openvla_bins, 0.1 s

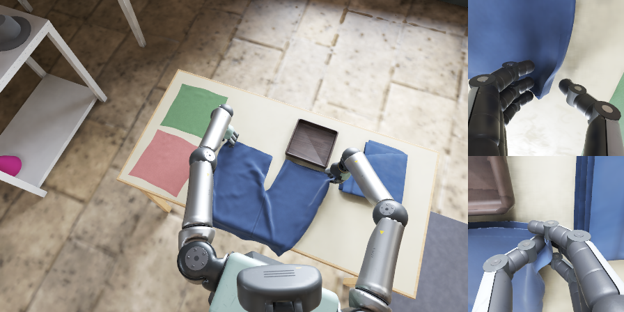R 473 101 1458, -1 36 93, 93 35 -13, 0, tips 0 -9 142, 23 -12 140, 0 6 148, -23 -7 142. L -33 -79 1561, 14 40 90, -92 -29 27, 32, tips 0 26 145, 23 -23 147, 0 -23 147, -23 -24 147. Base. Camera 1443, -3 -38 -93

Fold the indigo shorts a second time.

128 128 128 128 128 128 0 128 128 128 128 128 128 128 128 128 128 128 128 127 127 128 128 128 128 90 128 128 128 128 128 128 128 128 128 128 129 128 128 128 128
